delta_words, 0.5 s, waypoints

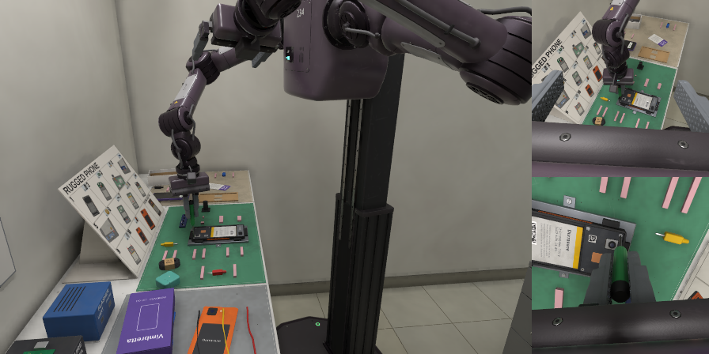R -228 458 949, 0 100 0, -91 0 -40, 14. L -74 5 701, -42 45 79, 90 13 41, 110. Base. Camera 562, 0 34 94, 100 0 0

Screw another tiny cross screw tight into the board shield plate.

R right 1 down 2 away 1 tipaway 0 close 14 L tipaway 0
